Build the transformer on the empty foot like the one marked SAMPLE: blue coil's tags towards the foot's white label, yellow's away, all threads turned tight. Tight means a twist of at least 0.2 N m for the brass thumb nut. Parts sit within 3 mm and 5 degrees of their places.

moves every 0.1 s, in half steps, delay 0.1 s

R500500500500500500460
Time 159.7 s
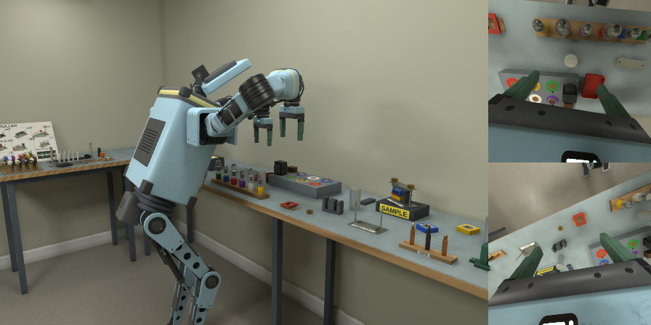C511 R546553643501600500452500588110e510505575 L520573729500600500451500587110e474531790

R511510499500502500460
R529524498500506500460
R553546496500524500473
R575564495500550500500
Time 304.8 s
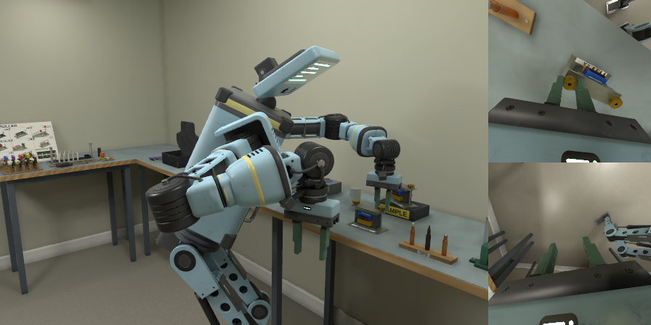C511 R537592452500600500416500555050e463559445 L622610586500600500435500576024e593544657

L498500501500614500500
L498500501500614500500e500500500
L498500501501614502500
L498500501501614502500
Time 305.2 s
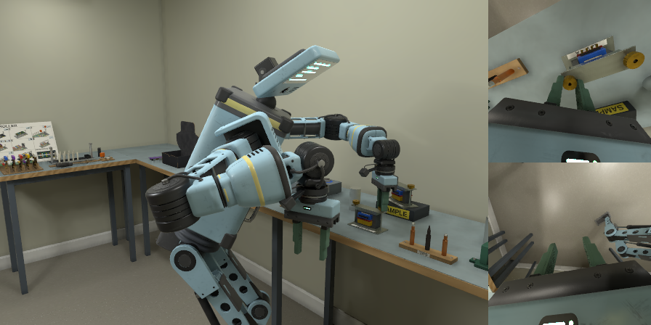C511 R537592452500600500416500555050e463559445 L622610586501600500504500600024e593544657

L498500501500614500500e500500500
L498500501500614500500
L498500501501614502500
L499500503501614502500e500500500
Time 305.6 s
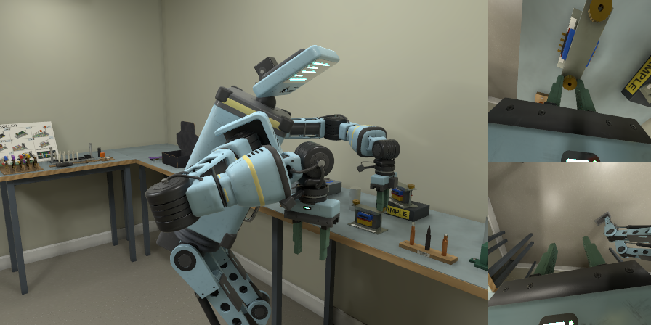C511 R537592452500600500416500555050e463559445 L622610586501600500578500563024e592544657

L499500503500614500500
L499500503500614500500
L499500503501614502500e500498500
L499500503501614502500
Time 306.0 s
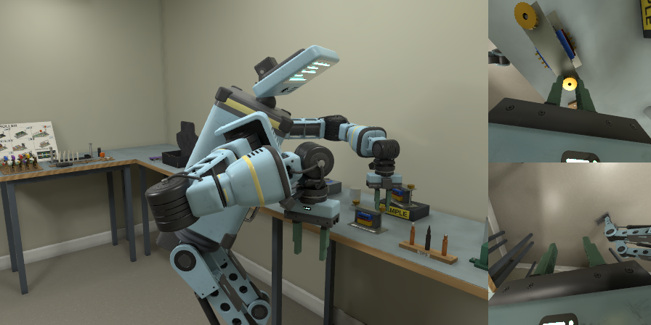C511 R537592452500600500416500555050e463559445 L622610585500600499596500472024e592545657

L499500503500614500500
L501500502500614500500e500500500
L501500502500614500500
L501500502500614500500
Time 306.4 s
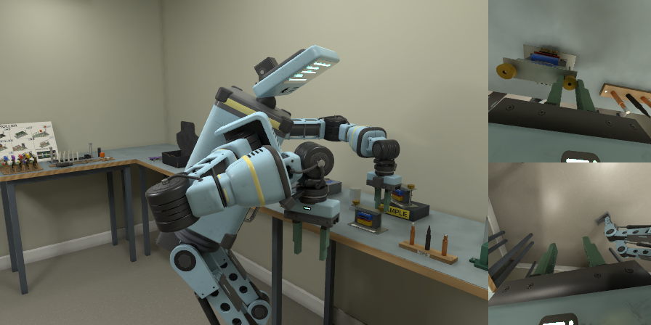C511 R537592452500600500416500555050e463559445 L622610586500600500542500409024e592545657

L501500502500614500500e500498500
L501500502500614500500
L501500502500614500500
L500500500500612500500e500498500
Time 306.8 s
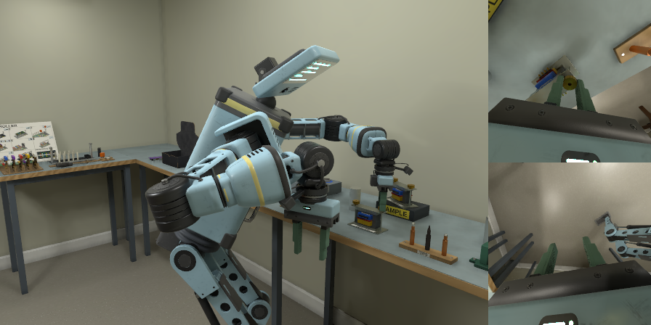C511 R537592452500600500416500555050e463559445 L622610586500600500459500409024e592546657

L500500500500606500500
L500500500500568500500
hold
hold
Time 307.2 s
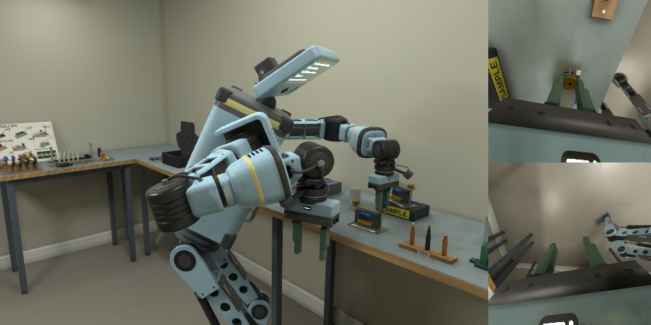C511 R537592452500600500416500555050e463559445 L622610586500600500414500449024e593546657

hold
L500500500500482500510
L500500500500458500509
L500500500500426500500e500496500
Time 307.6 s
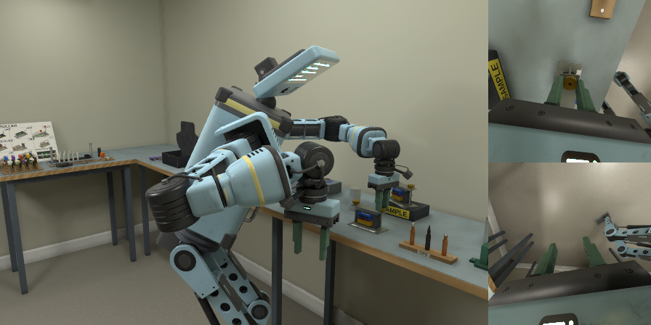C511 R537592452500600500416500555050e463559445 L622610586500600500417500445031e593546657

L500500500500398500500
L500500500500386500500
L500500500500386500500e500496500
L500500500500386500500
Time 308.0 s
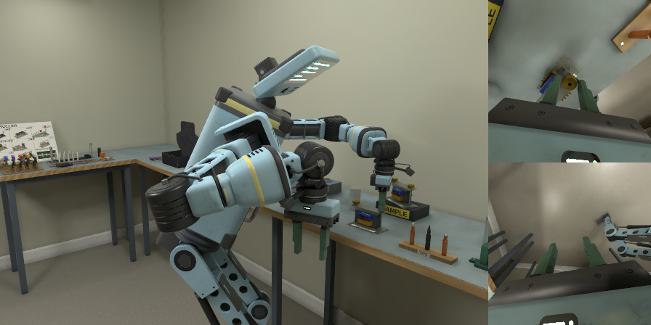C511 R537592452500600500416500555050e463559445 L622610586500600500471500404033e592546657

L500500500502384499500
L500500500500384500500e501496497
L500500500500384500500
L500500500500384500500
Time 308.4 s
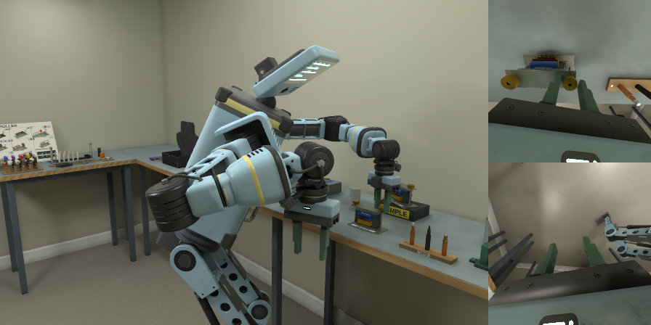C511 R537592452500600500416500555050e463559445 L622610586500600500554500416033e592545657

L500500500500384500500e501498497
L500500500500386500500
L500500500500386500500
L500500500500384500500e501496497
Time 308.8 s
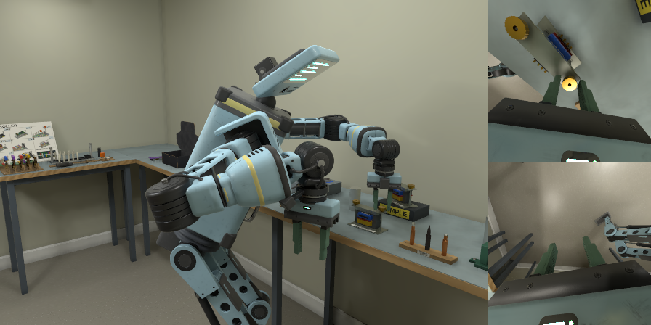C511 R537592452500600500416500555050e463559445 L622610586500600500599500486033e592545657

L500498500500384500500
L500500500500384500500
L500502500500384500500e500498500
L500500500500384500500
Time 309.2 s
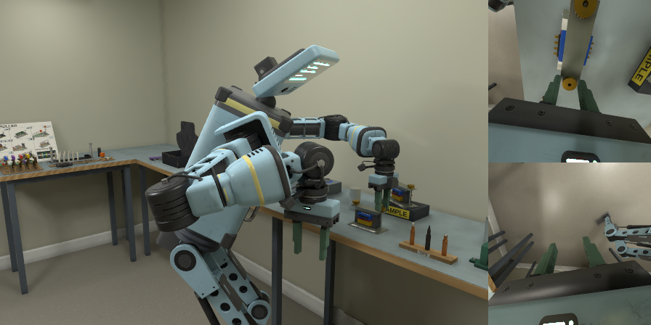C511 R537592452500600500416500555050e463559445 L622610586500600500567500574033e592545657

L500498500500384500500e501494497
L500500500500386500500
L500500500500386500500e500496500
L500502500500384500500
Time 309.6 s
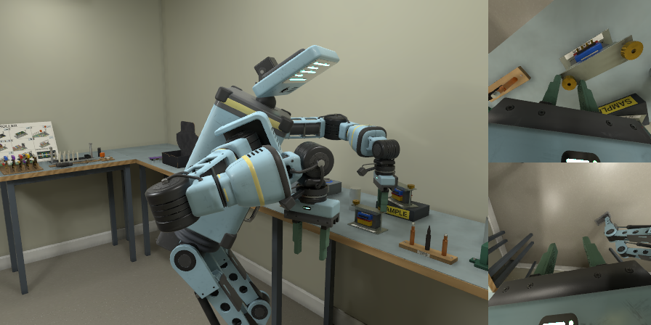C511 R537592452500600500416500555050e463559445 L622610586501600500498500600033e592544657

L500500500500384500500e500496500
L499500498500384500500
L500500500500384500500
L500500500500384500500e500496500
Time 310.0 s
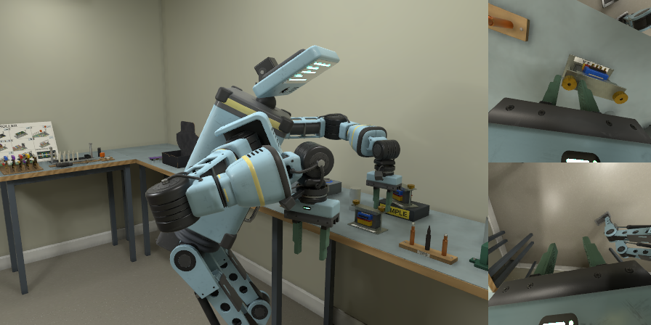C511 R537592452500600500416500555050e463559445 L622610586500600500416500554033e593544656

L500500500500392500500
L500498500500434500500
L500500500500476500500
hold
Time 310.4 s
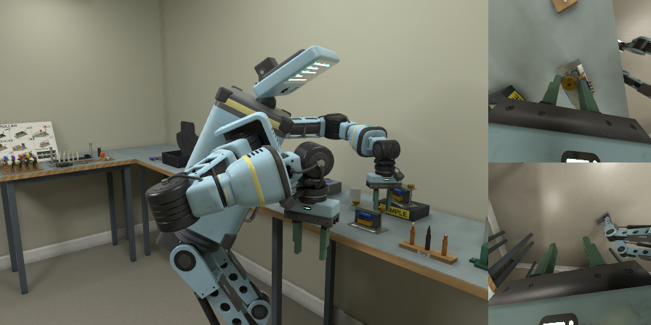C511 R537592452500600500416500555050e463559445 L622610586500600500400500496033e593543656

L500500500
L500500500500506500467
L500500500500528500500
L500500500500556500500e500498500
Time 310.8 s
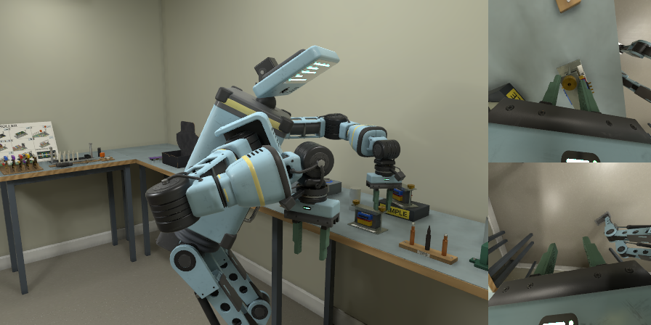C511 R537592452500600500416500555050e463559445 L622610586500600500400500496033e593543656

L500500500500584500500
L500500500500604500500e500500500
L500500500500612500500
L500500500500614500500e499502503
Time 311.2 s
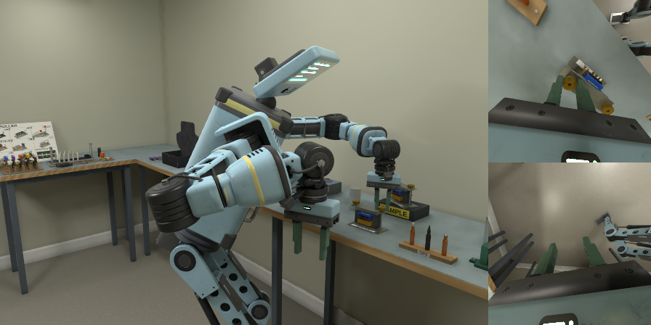C511 R537592452500600500416500555050e463559445 L622610586500600500414500551024e593543656

L500500500498614501500
L500500500498614501500e500500500
L498500501500614500500
L498500501500614500500
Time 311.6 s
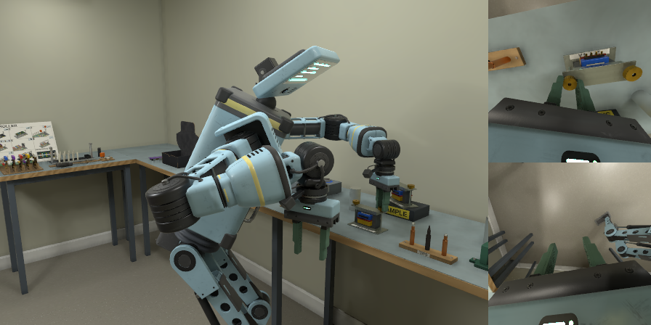C511 R537592452500600500416500555050e463559445 L622610586500600500482500598024e593544656

L498500501500614500500e500502500
L498500501500614500500
L498500501500614500500
L498500501500614500500e500500500
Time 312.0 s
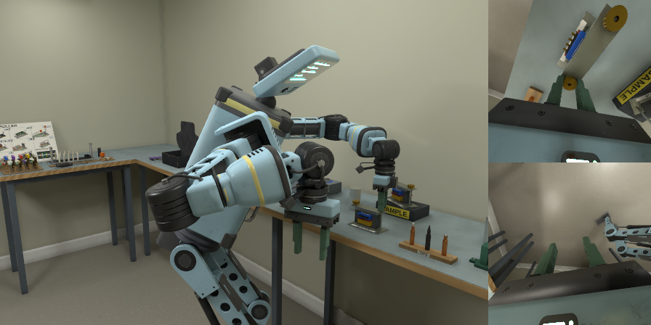C511 R537592452500600500416500555050e463559445 L622610586500600500563500578024e592545657

L498500501501614502500
L499500503501614502500
L499500503500614500500e502498499
L499500503500614500500
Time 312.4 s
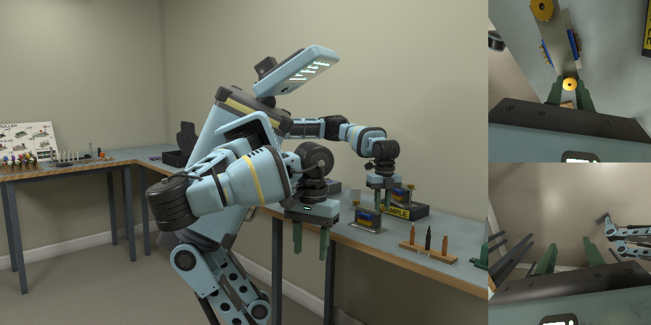C511 R537592452500600500416500555050e463559445 L622610586500600500600500493024e592545657

L501500502500614500500
L501500502500614500500e500500500
L501500502500614500500
L501500502500614500500
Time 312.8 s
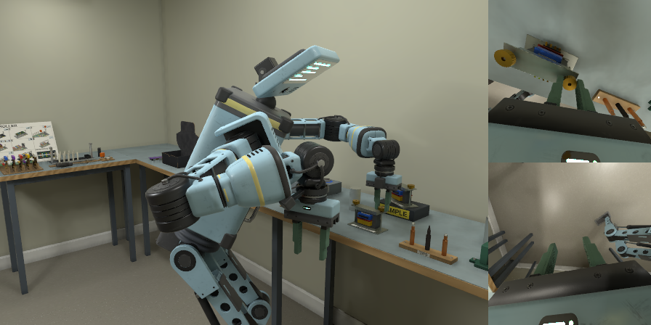C511 R537592452500600500416500555050e463559445 L622610586500600500569500427024e592545657

L501500502500614500500e500498500
L501500502500614500500
L501500502500614500500
L501500502500614500500e500500500
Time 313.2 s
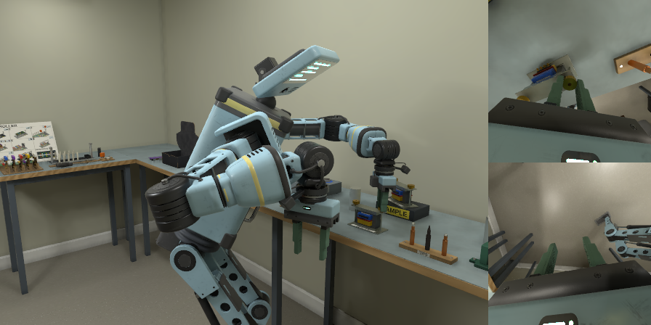C511 R537592452500600500416500555050e463559445 L622610586500600500480500402024e592546657

L500500500500614500500
L500500500500606500500
L500500500500566500500
L500500500500524500500e500494500
